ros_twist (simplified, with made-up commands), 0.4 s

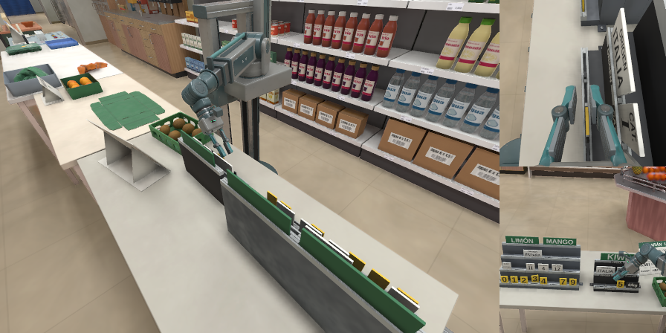R 424 -461 111, 66 0 -75, -1 -100 0, 17. Camera 993 -832 594, -59 50 -64, 67 75 -3

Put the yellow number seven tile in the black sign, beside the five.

twist: {linear: {x: 0.235, y: 0.022, z: 0.000}, angular: {x: 0.00, y: 0.01, z: 0.00}}
gripper: {position: 0.017}
